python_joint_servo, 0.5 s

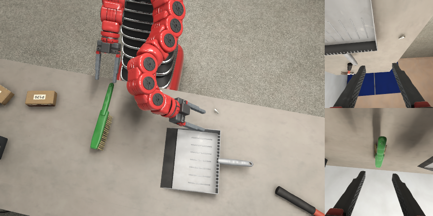R joints -52 -6 -29 36 -65 -16 12, 470 -21 929, 82 0 -57, 0 100 0, 58. L joints -40 8 27 16 -2 -38 100, 562 367 914, -7 76 -64, -100 -9 0, 58. Torso joints 781. Camera 857 295 1796, -33 -8 -94, -20 98 -2
right.servo_j([-0.909, -0.108, -0.503, 0.622, -1.132, -0.277, 0.207])
right.gripper.move(0.058)
left.servo_j([-0.700, 0.145, 0.470, 0.282, -0.038, -0.667, 1.738])
left.gripper.move(0.058)
torso.move(0.781)

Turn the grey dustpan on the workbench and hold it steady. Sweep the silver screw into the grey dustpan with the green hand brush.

right.servo_j([-0.938, -0.104, -0.502, 0.631, -1.138, -0.287, 0.196])
left.servo_j([-0.692, 0.143, 0.476, 0.292, -0.027, -0.676, 1.729])
torso.move(0.736)
